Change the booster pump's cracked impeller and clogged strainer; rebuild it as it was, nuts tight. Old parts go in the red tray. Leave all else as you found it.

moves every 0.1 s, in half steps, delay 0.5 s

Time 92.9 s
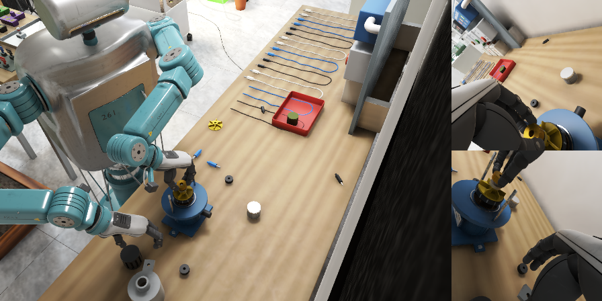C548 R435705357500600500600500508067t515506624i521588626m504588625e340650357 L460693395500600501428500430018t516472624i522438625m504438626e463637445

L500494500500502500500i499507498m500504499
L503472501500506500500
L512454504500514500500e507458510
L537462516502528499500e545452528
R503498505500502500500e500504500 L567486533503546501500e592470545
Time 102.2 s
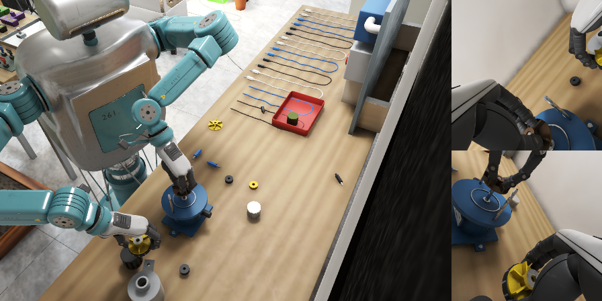C548 R435705357500600500600500508050t515514624i521579626m504580626e340652357 L459695394500600500426500568010t515467624i521442626m504440625e486623464

L582510592500494500500e561496597
L585520593500494500500e557510599
L585526593502494499500e553518604
L582530592503492501500e547526605
L582530592501492502500e537528612
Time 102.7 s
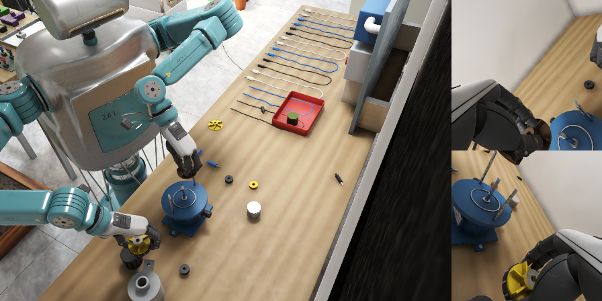C548 R435705357500600500600500508050t515514624i521579626m504580626e340652357 L465683401500600500425501566010t515467624i521442626m504440625e491617473

L583530591500492500500
L583530591502492499500
L582530592502492499500
L582532592502492499500
L582532592500492500500
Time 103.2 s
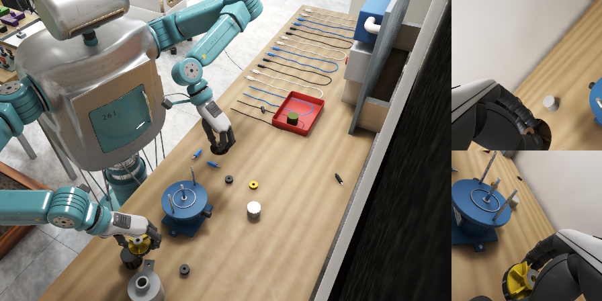C548 R435705357500600500600500508050t515514624i521579626m504580626e340652357 L487688425500600499421501562010t515467624i521442626m504440625e506620500

L583530594500492500500
L583530594502490499500
L583530591502490499500
L583530591500492500500
L583530594500494500500
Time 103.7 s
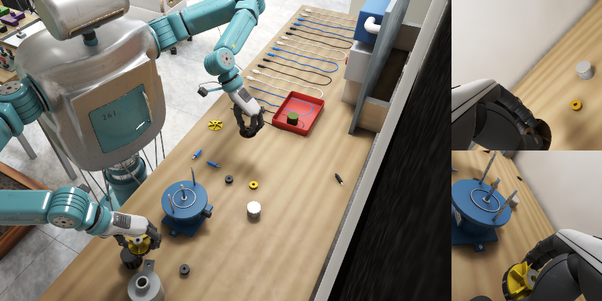C548 R435705357500600500600500508050t515514624i521579626m504580626e340652357 L508696449500600500417500556010t515467624i521442626m504440625e510632532

L583530594502492499500
L582530592502492499500
Rt502517498 L581530591500494500500
L577528586500496500500
L570526578501496497500
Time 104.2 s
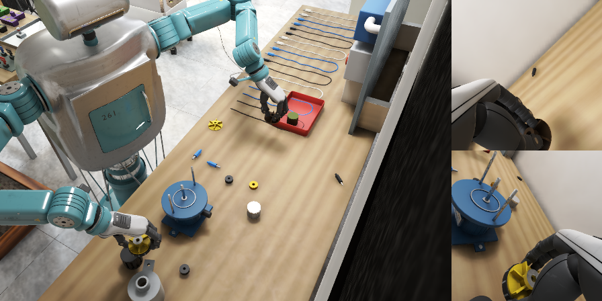C548 R435705357500600500600500508050t515514624i521579626m504580626e340652357 L530704473500600499413500550010t515467624i521442626m504440625e501649559

L554520560501496497500
L535512539
L519506521
L507502507
hold
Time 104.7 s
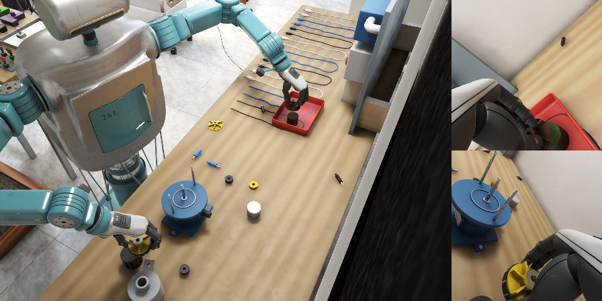C548 R435705357500600500600500508050t515514624i521579626m504579626e340652357 L551711497499600499411500545010t515467624i521442626m504440625e491657570

hold
L499502498
L497518499
L496538501501498502500
L497552502
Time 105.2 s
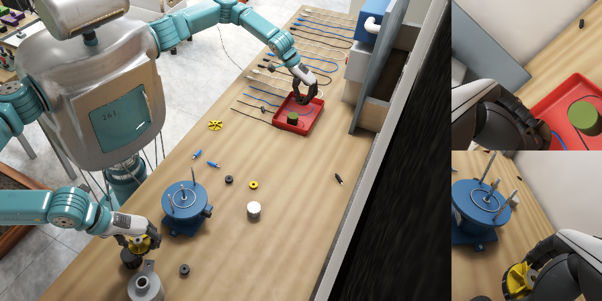C548 R435705357500600500600500508050t516514624i521579626m504579626e340652357 L560715507500600500410500543010t515467624i521442626m504440625e490657572

L498554501
L498544501t501487496i499511496m501506497
Rt500517497i500489498 L500528500t501490497i499508497m501504498
L500514500t500497499i500503499m500501499
L500506500500498500500t500500499i500499500m499499500
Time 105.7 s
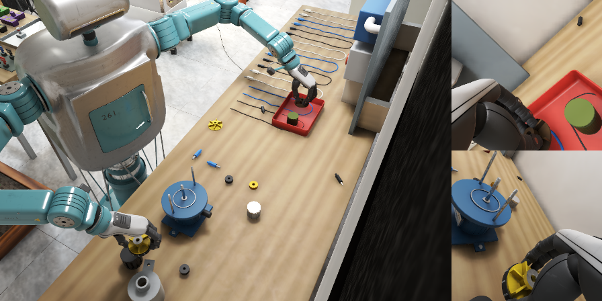C548 R435705357500600500600500508050t516514624i521579626m504579626e340652357 L559717507500600500410501543010t515467624i521442626m504440625e490657571

Lt500501500i500498500m499498500
Lt500501500i500498500m500498500
Lt500502500i500497500m500497500
Lt501505500i500492500m500494500
Lt501507500i500489500m500494500
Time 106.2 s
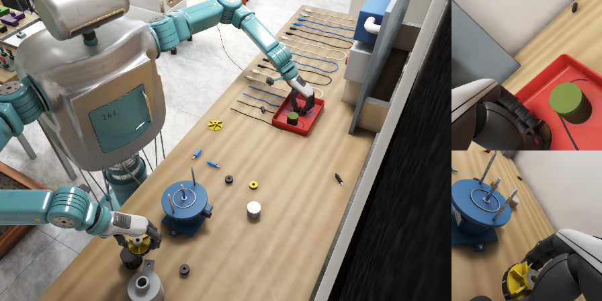C548 R435705357500600500600500508050t515514624i521578625m504579626e340652357 L559728507500600500410500543011t515468625i521443626m504440625e492656569

L500500500t501507500i500489500m501497500
Lt500505500i500492500
Lt499500500i500495500
Lt500498500
Li500497500
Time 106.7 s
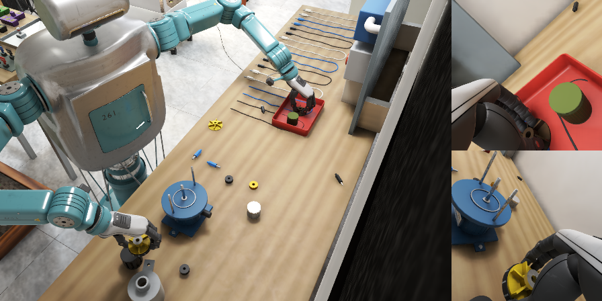C548 R435705357500600500600500508050t515514624i521578625m504579626e340652357 L559728507500600500409500542020t515472624i521438625m503434625e492656569

L500482500t500493499i500503500m500502500
L500454500t501488498i500508499m500504499
L489440498500506500500t501486496i500510498m500505498
L469444496500516500500t501489497i500508498
L437462491500536500500t499509502i500498501m500497501
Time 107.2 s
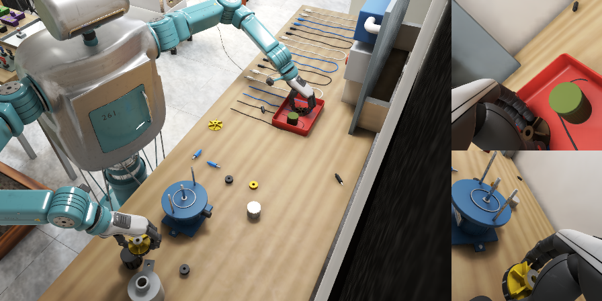C548 R435705357500600500600500508050t515514624i521578625m504579626e340652357 L559728507500600500409500542030t515476624i521428625m504432625e492656569

L400482486500556500500
L376498483500574500500
L368504481501586502500
L368506481499592503500e456514524
L365508480499596503500e468516516
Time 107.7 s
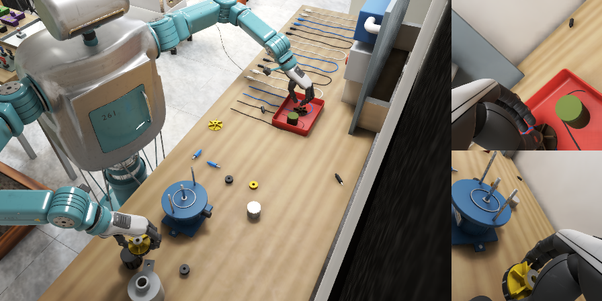C548 R435705357500600500600500508050t515514624i521578625m504579626e340652357 L555717506500600500413500549008t517461621i521438623m504437624e489657573

L365510480498596501500
L365510480499592503500
L373510481499580503500
Rt502517498i499490499m501493498 L384508483499568503500e508500495
L409506488501550502500e508502497
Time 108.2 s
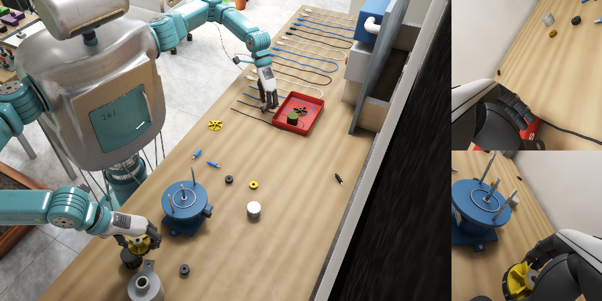C548 R435705357500600500600500508050t515514624i521578625m504579626e340652357 L523716502501600501466500594025t515473624i521433625m504433625e475660582

L438504493501530502500
L466502496499514503500
L486502497
hold
L500500500501500502500
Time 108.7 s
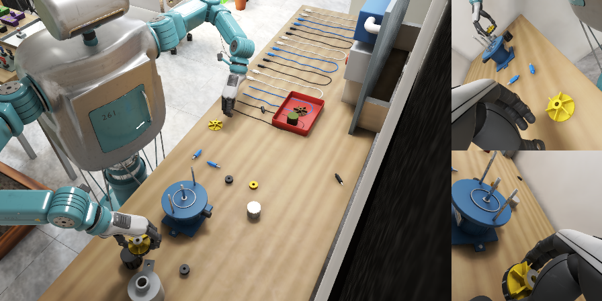C548 R435705357500600500600500508050t515514624i521578625m504579626e340652357 L490718497501600500537500593025t515474624i521433625m504433625e473661583

hold
hold
L487510494500538500500
L471522488500576500500
L470532486500590500500
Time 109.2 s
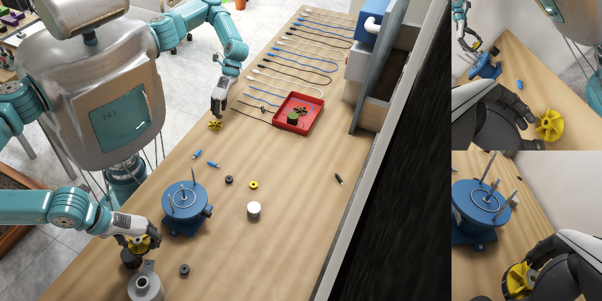C548 R435705357500600500600500508050t516514624i521578625m504579625e340652357 L484719496500600500546500589025t515474624i521433625m504433625e474661582

L476536489500582500500t500497500i500502500m500503500
L487536494500550500500t500494500i500504500m500505500
L494532499500518500500m500505500
L498520501t500495500i500504500m500505500
L500516500500498500500i500504500m500505500
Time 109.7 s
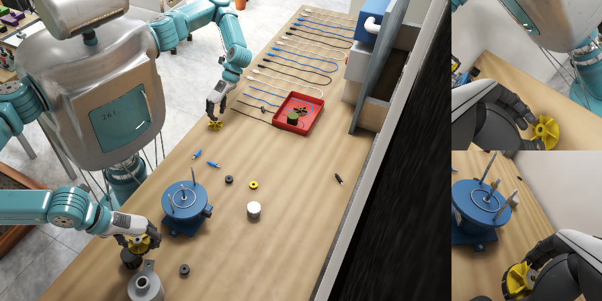C548 R435705357500600500600500508050t516514624i521578625m504579625e340652357 L480721495500600500573500568025t515474624i521433625m504433625e482658577

Lt500495500i500504500m500506500
L501516502499500503500t500495500i500504500m500506499
Lt500494500i500504500m500501499
L501518502499498503500t500493499i500504500
Lt500492499i500505500
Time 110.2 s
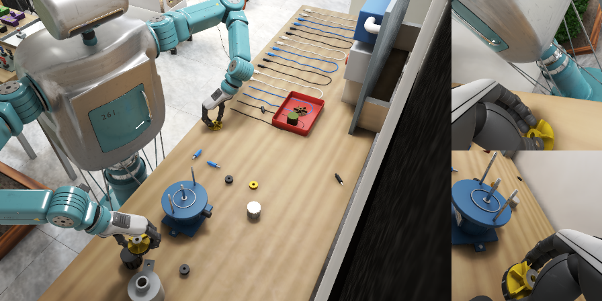C548 R435705357500600500600500508050t516514624i521578625m504579625e340652357 L478727493501600500590499543017t515470625i521438625m504438626e495655567

L498518501t500492499i500499500
Lt500491499i500500499
Lt500490499
Lt500489499
L498508501t500493498
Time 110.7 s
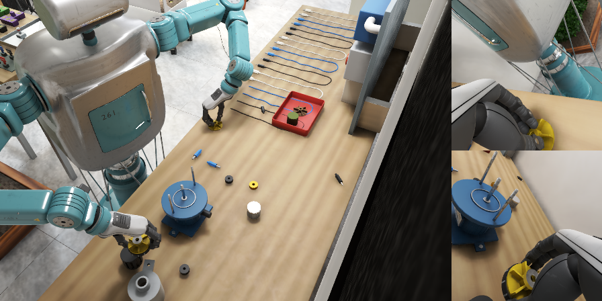C548 R435705357500600500600500508050t516514624i521578625m504579625e340652357 L478727493502600500590498544012t515468625i521443626m504439626e494655567

L498492501t500488496i500504499m500503499
L501468494501496504500t501490496
L505444485499490503500t500493498i500504499m500504499
L510436460500478500500t500495499
L515438428500462500500t500503502i500499501m500501501
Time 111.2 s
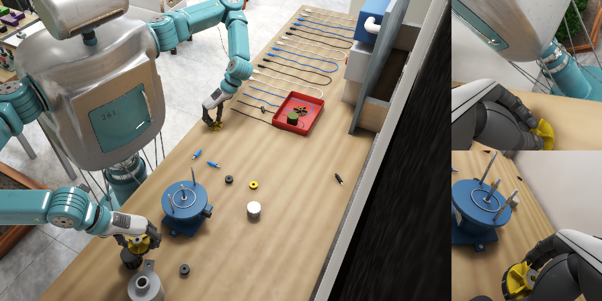C548 R435705357500600500600500508050t516514624i521578625m504579625e340652357 L478726494502600500590498544011t515467626i521443625m504439626e494655567

L518444403500450500500t500501501i500502501m500504501
L517448391498440501500t500500501i500504501
L512450387498434501500i500505500m500506500
L507450386498430501500t501494498i499504498m500502499
L500452387497428499500t501491497i499506497m500503498e541452420
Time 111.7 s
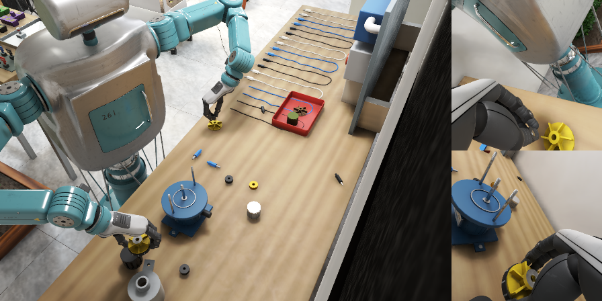C548 R435705357500600500600500508050t516514624i521578625m504579625e340652357 L479715488501600500584499554000t515456623i521445625m504443625e494655568

Rt500517498m500494499 L494454392497428499500e535446408
L489452395499428498500t501496499i500504499m500501500
L484452396499428498500
L479450392497426499500
L472452392497424499500
